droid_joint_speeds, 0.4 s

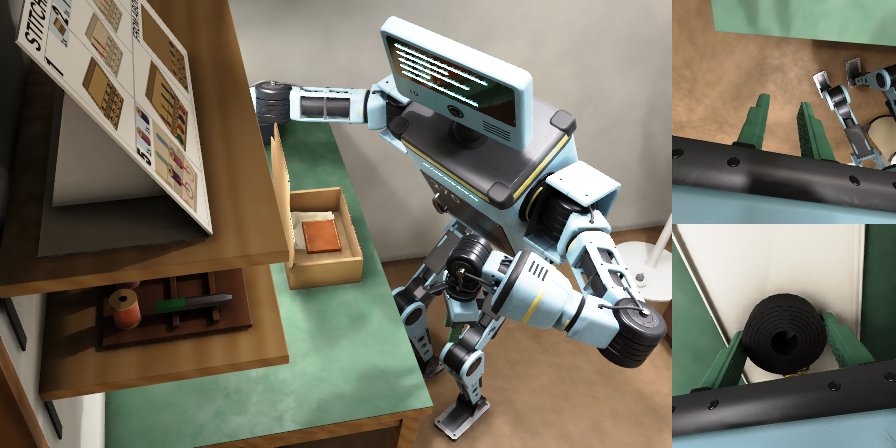R joints 114 52 -65 28 72 -91 -77, 572 -661 20, 2 -1 -100, 78 -63 2, 76. L joints 129 58 -82 127 101 -98 33, 411 245 113, 0 0 -100, -60 -80 0, 30. Torso joints 312. Base. Camera 1229 753 1255, -50 -53 -68, -76 65 5

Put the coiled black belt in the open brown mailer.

[0.05, 0.02, 0.00, 0.04, -0.02, -0.06, 0.02, 0.42, 0.00, 0.00, 0.00, 0.00, 0.00, 0.00, 0.00, 0.73, 0.000, 0.000, 0.000, 0.000]
